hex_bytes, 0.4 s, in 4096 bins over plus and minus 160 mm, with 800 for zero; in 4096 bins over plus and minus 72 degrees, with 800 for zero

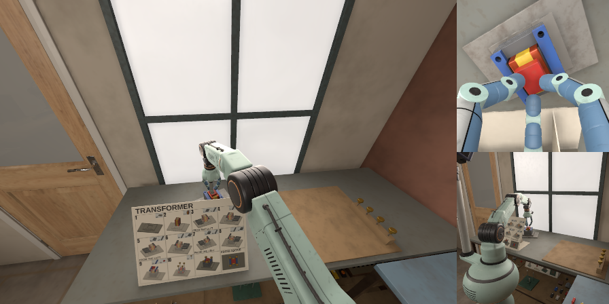R -86 608 587, 1 100 -1, 89 -1 -46, 19, tips 0 -19 148, 15 8 148, -14 9 148. Base. Camera 734, 0 54 84, 100 0 0

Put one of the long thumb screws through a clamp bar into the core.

8007FC79E800800800EA180082A7EA7E47F67F88187E47F6800800800
